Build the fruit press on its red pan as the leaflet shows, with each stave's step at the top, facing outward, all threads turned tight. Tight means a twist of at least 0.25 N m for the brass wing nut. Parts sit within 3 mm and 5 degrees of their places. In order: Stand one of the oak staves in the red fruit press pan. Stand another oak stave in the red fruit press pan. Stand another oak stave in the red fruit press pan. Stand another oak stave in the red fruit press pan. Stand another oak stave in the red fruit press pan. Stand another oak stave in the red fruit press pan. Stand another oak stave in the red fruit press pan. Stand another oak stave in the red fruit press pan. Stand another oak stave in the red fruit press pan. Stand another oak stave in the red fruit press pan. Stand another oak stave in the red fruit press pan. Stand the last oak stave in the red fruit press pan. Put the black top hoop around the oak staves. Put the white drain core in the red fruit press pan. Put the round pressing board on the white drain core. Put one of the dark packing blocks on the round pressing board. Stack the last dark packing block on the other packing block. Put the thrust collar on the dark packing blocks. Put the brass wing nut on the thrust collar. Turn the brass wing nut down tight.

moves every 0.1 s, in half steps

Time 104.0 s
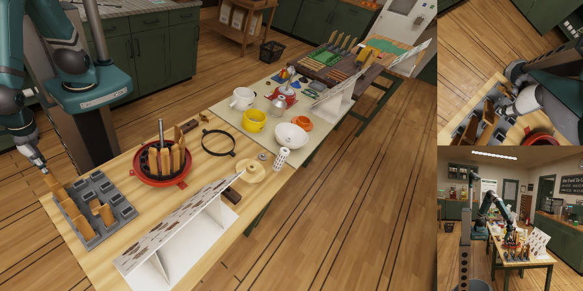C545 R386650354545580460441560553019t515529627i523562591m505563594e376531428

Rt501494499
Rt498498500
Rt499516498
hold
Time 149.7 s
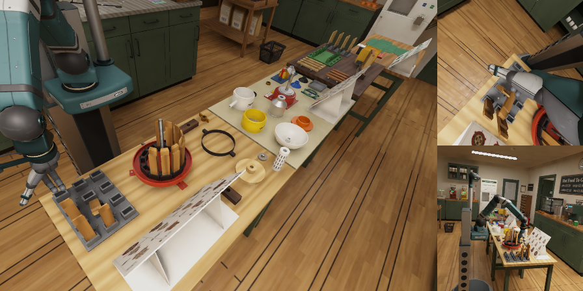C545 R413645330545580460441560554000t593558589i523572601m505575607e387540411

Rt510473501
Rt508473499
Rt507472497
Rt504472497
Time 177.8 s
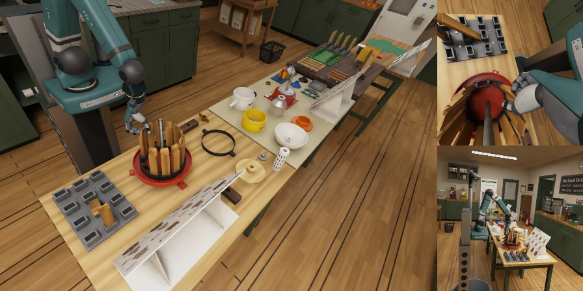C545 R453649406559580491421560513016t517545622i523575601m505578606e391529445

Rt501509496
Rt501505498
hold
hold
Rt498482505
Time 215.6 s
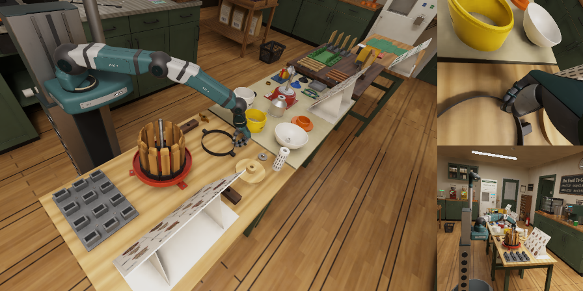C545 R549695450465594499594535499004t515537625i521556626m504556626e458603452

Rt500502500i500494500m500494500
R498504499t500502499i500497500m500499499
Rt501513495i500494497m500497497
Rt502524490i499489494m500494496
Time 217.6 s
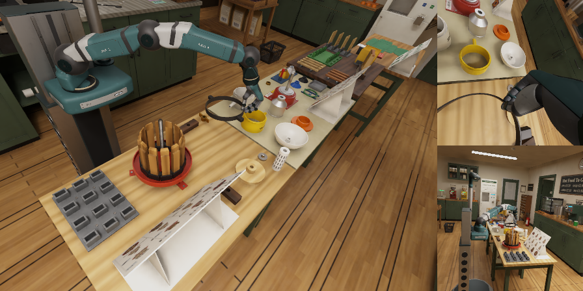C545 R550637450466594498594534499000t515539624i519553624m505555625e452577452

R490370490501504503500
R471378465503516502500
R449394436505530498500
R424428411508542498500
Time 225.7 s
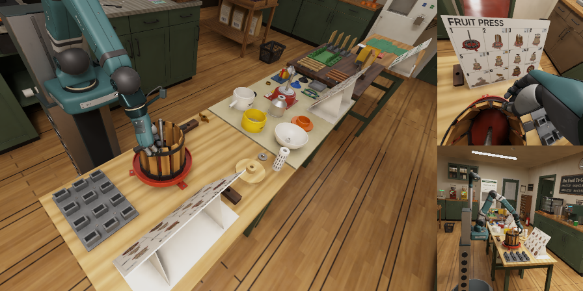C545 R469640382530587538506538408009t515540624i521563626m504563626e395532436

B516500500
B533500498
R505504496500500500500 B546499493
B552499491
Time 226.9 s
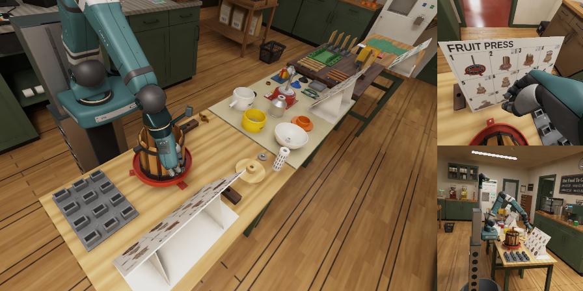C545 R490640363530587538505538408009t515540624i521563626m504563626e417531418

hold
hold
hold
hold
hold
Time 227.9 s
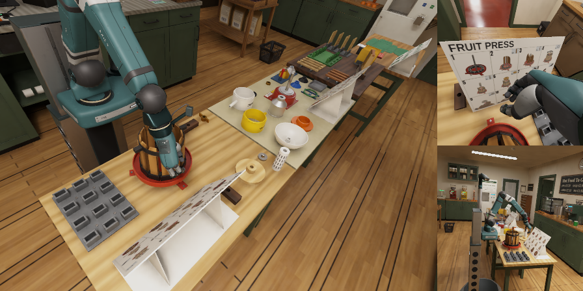C545 R490640364530587538506538408025t515529625i521569626m504569626e417531418

Rt500465500i500534499m500532500
Rt500469498i500526499m500525500
Rm500518499
Rt500489498
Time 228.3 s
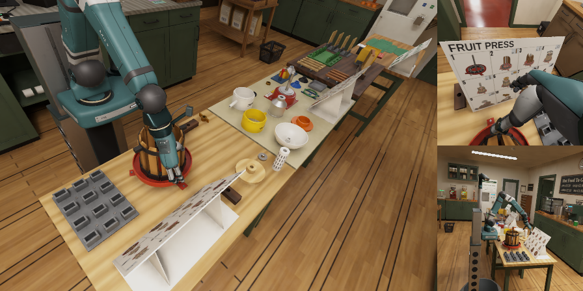C545 R490640364530587538506538408095t515492624i521603625m504602626e417531418

Ri500503499
R503498502t500511501i500493501m500493500
R516490509498496499500t500516501i500486500m500488500
R536484518497490498500t500514501m500488500
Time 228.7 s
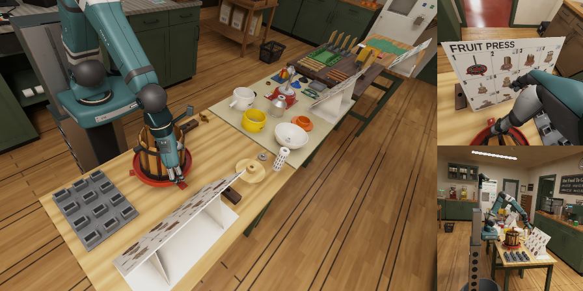C545 R491639364530587538507538408084t515498625i521596626m504599625e417531419

R568486534494480494500t500511500i500490500m500488500
R599494549492474493500t500505500i500494500m500488500
R616500559492470491500t500505500i500494500m500495500
R623500563490468490500t500499500i501500500
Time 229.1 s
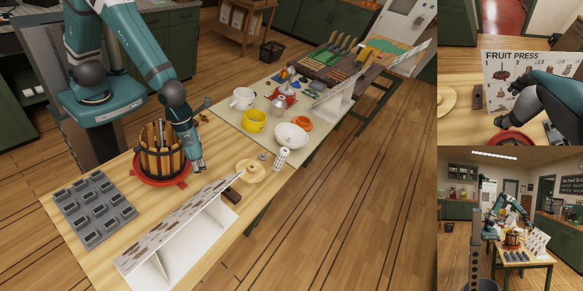C545 R508638373527588539524533409062t515508625i521585625m504586625e423533419

R627500565491470488500t500507500i500496500m500499500
R627500567491472488500t500499500i500499500m501500500
R627500567491474488500t500507500i500494500m500497500
R626500566492474486500t500499500i500501500m500498500
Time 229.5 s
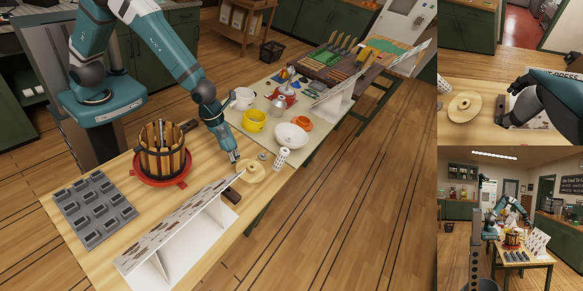C545 R534638385525589538544525414058t515511625i521582625m504585625e436539420

R626500566492476486500
R626500566492478486500
R624500565493478487500i500501500
R624500565492480486500
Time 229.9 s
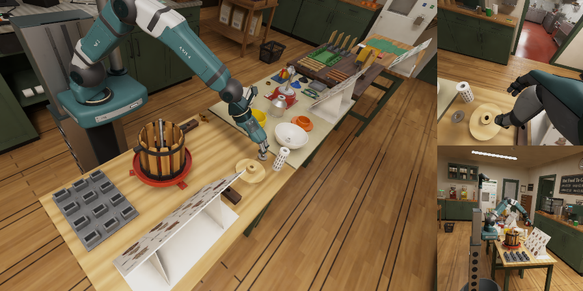C545 R559638398526589538560516421059t515510625i521583625m504584625e450548422

R624500565493480484500
R624502565493482484500
R622512564494484485500
R615528561494486485500
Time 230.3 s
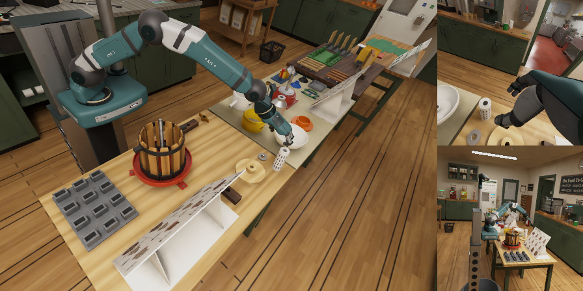C545 R584638410529588537571507430059t515510625i521584625m504584625e464563425

R592562548495488488500
R564588534496492491500
R534588517
R513568505
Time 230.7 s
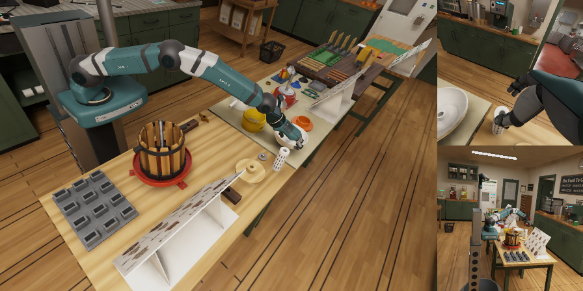C545 R598653418531588537575501434059t515510625i521584625m504584625e474582427

R502536501500500496500
hold
R500500500
hold
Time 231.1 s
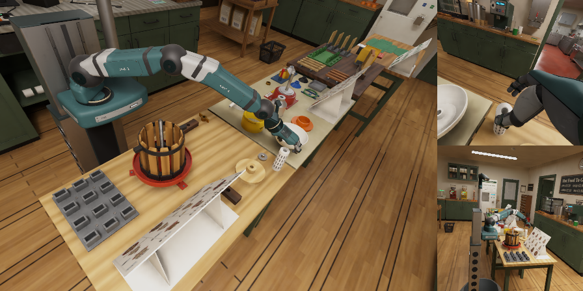C545 R599658418532587537575500434059t515510625i521584625m504584625e475585427

hold
R498502499
R500514500
R502528501
R502540501
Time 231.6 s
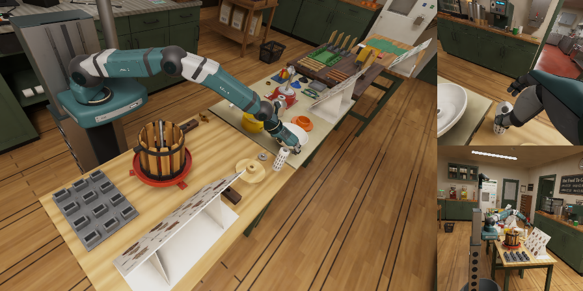C545 R599660418532587537575500434059t515510625i521584625m504584625e476586427

R502542501
R500538500
R500532500
R498520499
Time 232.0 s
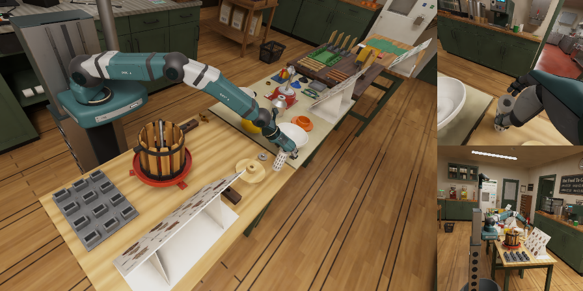C545 R599668418532587537575500434059t515510625i521584625m504584625e477591427

hold
hold
hold
Rt500504500i500495500m500495500
hold
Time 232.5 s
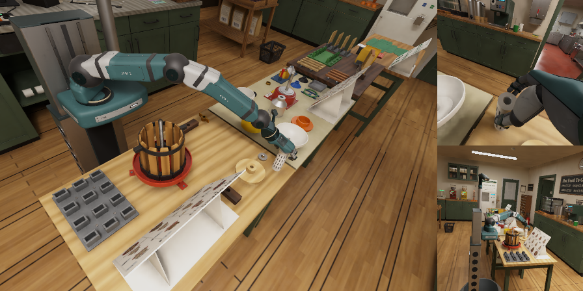C545 R599669418532587537575500434057t515511625i521583625m504583625e477592427

Rt500504500i500495500m500495500
Rt500504500i500495500m500495500
Rt500504500i500495500m500495500
Rt500504500i500495500m500495500
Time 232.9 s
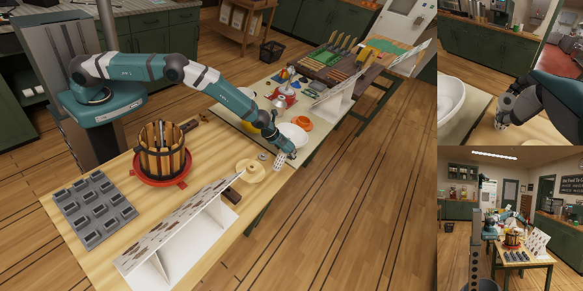C545 R599669418532587537575500434045t515516625i521576625m504576625e477592427

Rt500504500i500495500m500495500
Rt500505500i500495500m500495500
Rt500501500i500499500m500499500
Rt501512498i500494499m500497499
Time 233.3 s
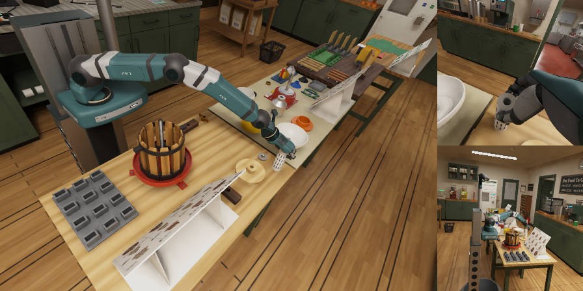C545 R599669418533587537575500434040t515518625i521572626m504572626e477591427

R500500500t502523495i499487497m500494498
Rt502530492i499482495m500490497
Rt502528492
Rt502529491i499479494m501488496
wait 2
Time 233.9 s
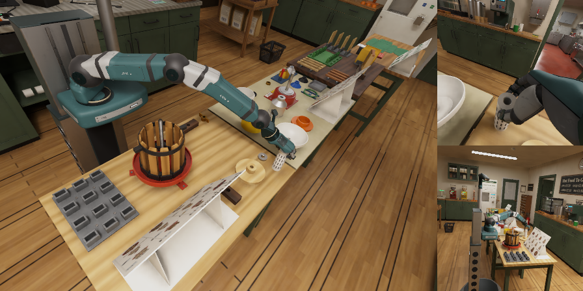C545 R599669418532587537575500434036t515521624i521572625m504572625e477592427

R500484500
R500468500
R500454500
R498452499
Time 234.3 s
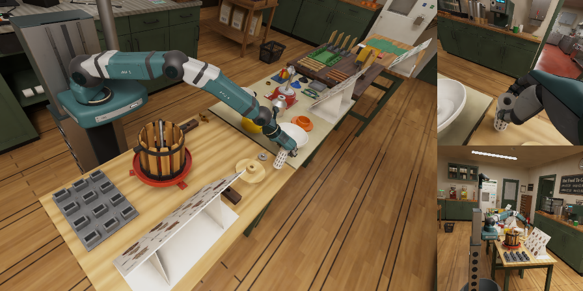C545 R599664418532587537575500434036t515521624i520572625m504572625e476589427

R500452500
R500462500
R500478500
R500492500
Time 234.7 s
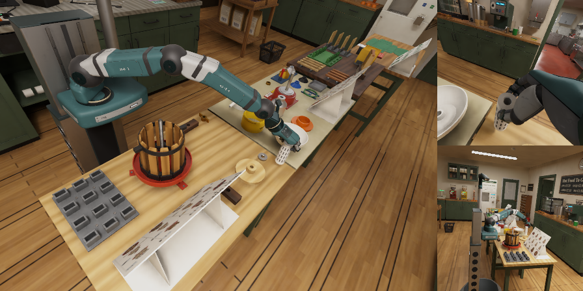C545 R599657418532587537575500434036t515521624i520572625m504572625e475585427

hold
hold
B496500500
B485500500
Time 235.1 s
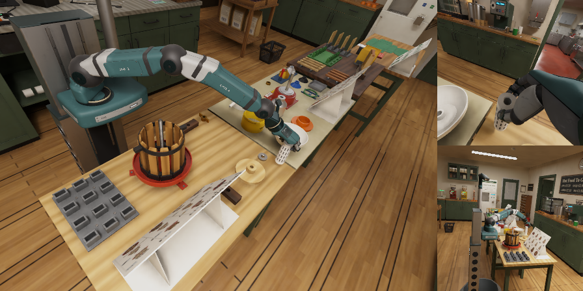C545 R599657419532587537575500434036t515521624i520572625m504572625e475585427

B469500500
B455500500
B445500500
B442500500
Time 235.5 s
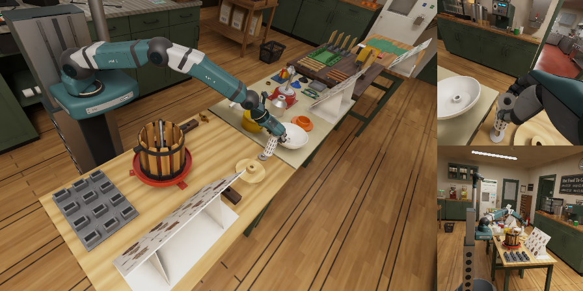C545 R584657431532587537575500434036t515521624i520572625m504572625e462585438

B445500500
B454500500
B467500500
B483500500
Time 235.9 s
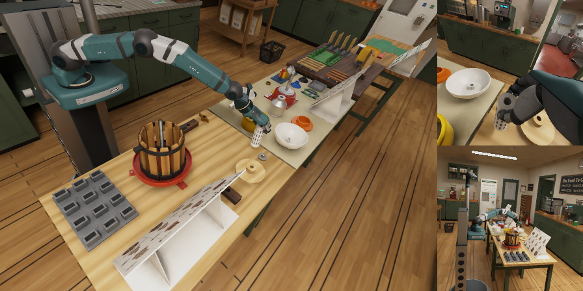C545 R571656443533587537575500434036t515521624i520572625m504572625e448585450

hold
hold
hold
hold
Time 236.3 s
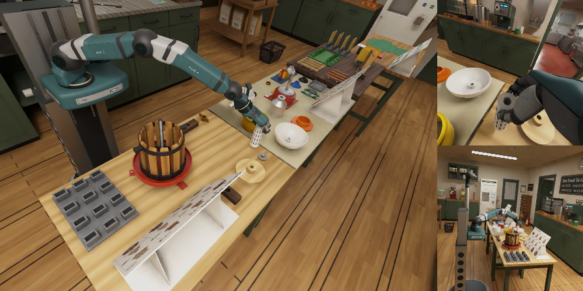C545 R571657442532587537575500434036t515521624i520572625m504572625e447585451

hold
hold
hold
hold
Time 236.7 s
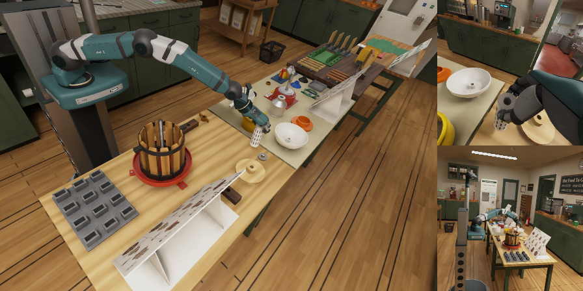C545 R571657443532587537575500434036t515521624i520572625m504572625e447585451

R498472499
R500444500
R500404500
R496382500
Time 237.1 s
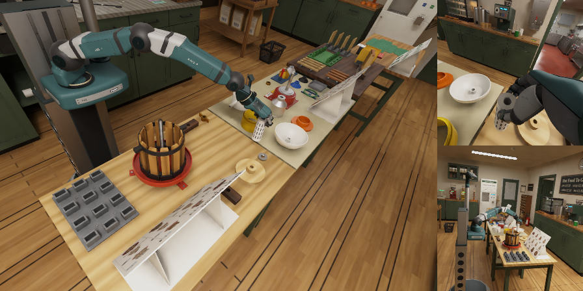C545 R571643443533587537575500434036t515521624i520572625m504572625e445580451

R487364495
R472370489500502500500
R443384479500504500500
R417404469500506500500
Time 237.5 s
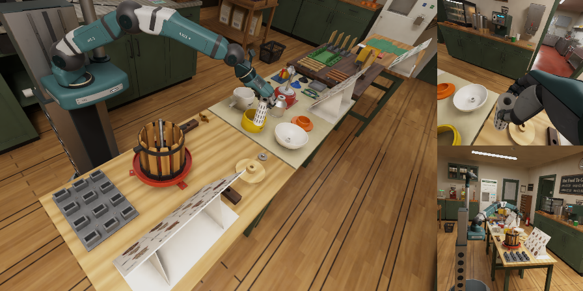C545 R563619439534587536574499433036t515521624i520572625m504572625e437565451

R392430460500508500500
R379452454501510503500
R373466453501512503500
R374470451501512503500
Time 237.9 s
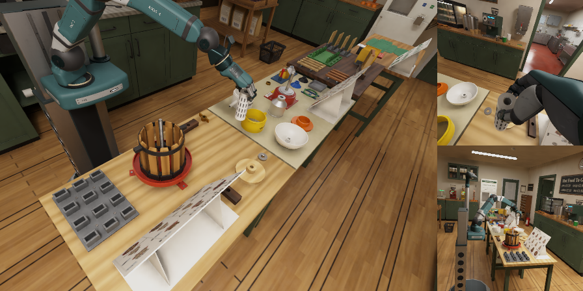C545 R539609431537587534569499427036t515521624i520572625m504572625e417544451

R374472451499512502500
R374472451499512502500
R370470449501514503500
R370470449501516503500
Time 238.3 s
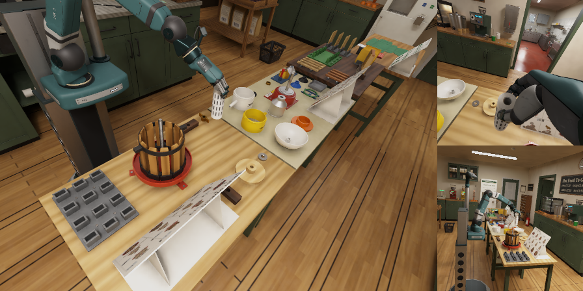C545 R513603421540587530561499421036t515521624i520572625m504572625e396532453

R372470450501518503500
R374470451501518503500
R372470450499520502500
R372470450499520502500
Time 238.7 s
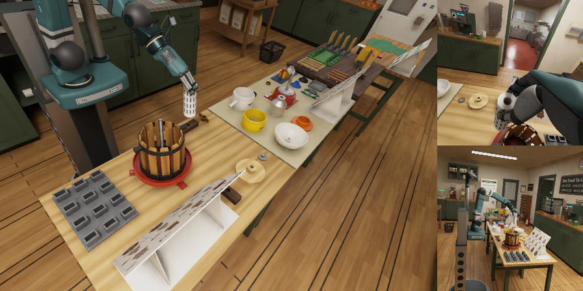C545 R491597413543587525551499414036t515521624i520572625m504572625e374527459

R378472452501522503500
R389478456501520503500
R418494465499516502500
R449510476499510502500
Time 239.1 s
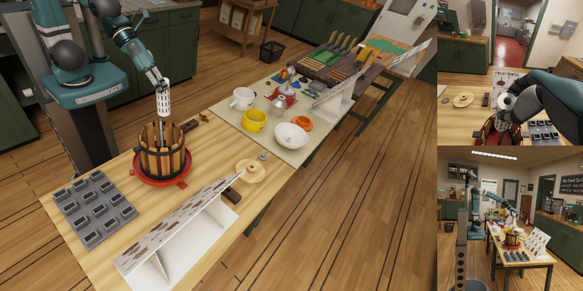C545 R468593405546587519538499408036t515521624i520572625m504572625e360527467

R477514484
hold
hold
hold
hold
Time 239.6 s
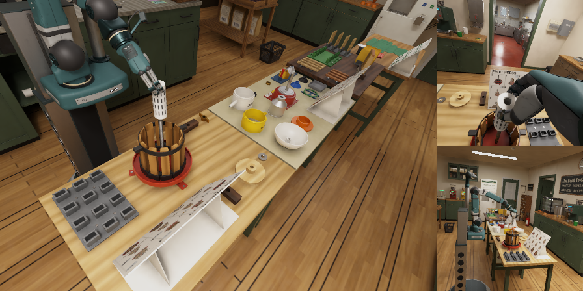C545 R466595403546587518537500407036t515521624i520572625m504572625e359527468

R498500499
R498502499
R499512497499500502500
R501524494
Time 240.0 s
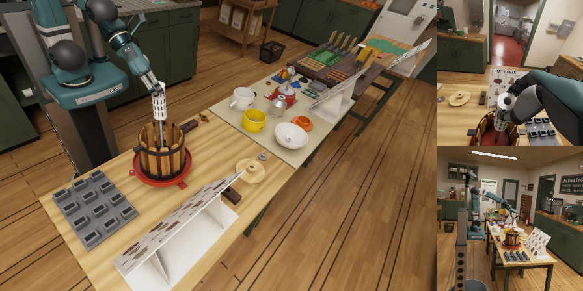C545 R466597403545587518538500407036t515521624i520572625m504572625e359527468

R500530496
R501532498
R499542502
R500554500
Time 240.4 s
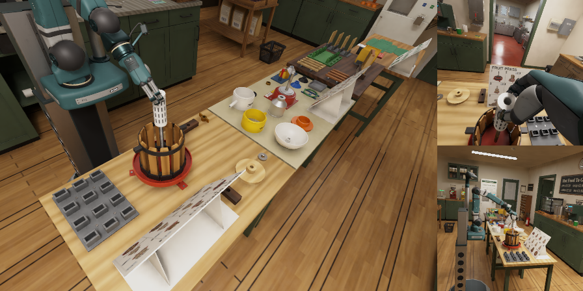C545 R466605402545587518538500407036t515521624i520572625m504572625e362526466

R498574499
R498586499
R500594500
R500594500
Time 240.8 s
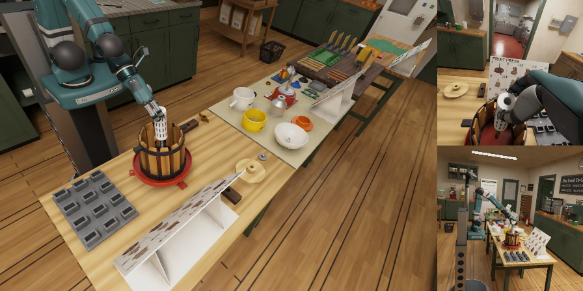C545 R466622402545587518538500407036t515521624i520572625m504572625e369526461

R500596500
R498594499
R498594499
R498592499
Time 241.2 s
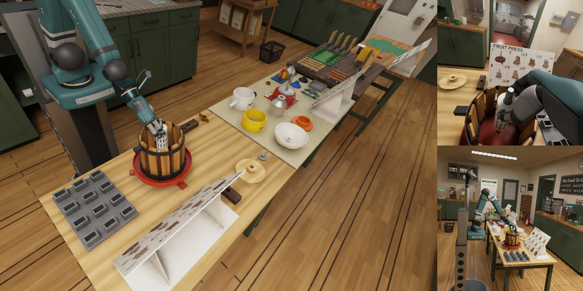C545 R466642402545587518538500407036t515521624i520572625m504572625e382528451

R497590501
R500584500
R500564500
R498544499
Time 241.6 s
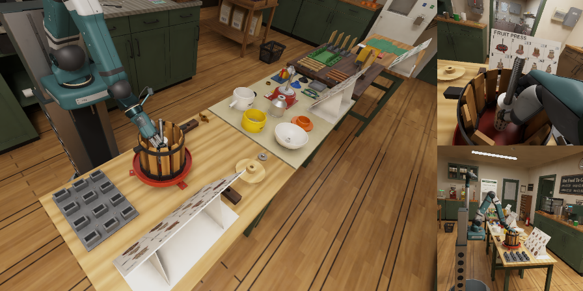C545 R466657402545587518538500407036t515521624i520572625m504572625e396534442

R497520501
hold
hold
hold
R500500500t501515497i500490498m500494499
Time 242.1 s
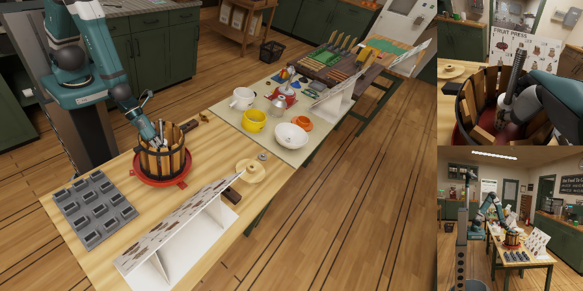C545 R466659402545587518537500407037t515520624i521572625m504572626e398535440

Rt499500500i500499500m500499500
Rt500498500i500502500m500502500
Rt500497500i500504500m500504500
Rt500491500i500510500m500511500
Rt500490500i500511500m500511500
